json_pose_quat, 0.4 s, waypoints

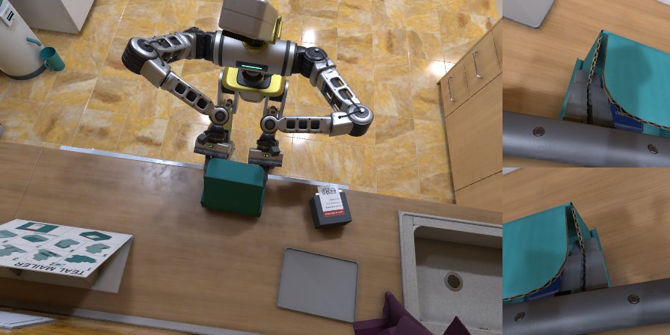R 529 -84 147, 83 -5 -56, -8 -100 -3, 2. L 529 103 145, 83 4 -56, 8 -100 4, 2. Base. Camera 866 66 1120, -37 -1 -93, -15 99 5
{"right": {"position": [0.529, -0.084, 0.147], "rotation": [0.004, 0.882, -0.041, 0.470], "gripper": 0.002}, "left": {"position": [0.529, 0.103, 0.145], "rotation": [0.002, -0.882, -0.042, -0.468], "gripper": 0.002}, "base": [0.000, 0.000, 0.000]}

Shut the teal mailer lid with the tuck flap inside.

{"right": {"position": [0.512, -0.084, 0.123], "rotation": [-0.005, 0.812, -0.045, 0.581], "gripper": 0.000}, "left": {"position": [0.513, 0.102, 0.121], "rotation": [-0.002, -0.814, -0.041, -0.580], "gripper": 0.000}, "base": [0.000, 0.000, 0.001]}
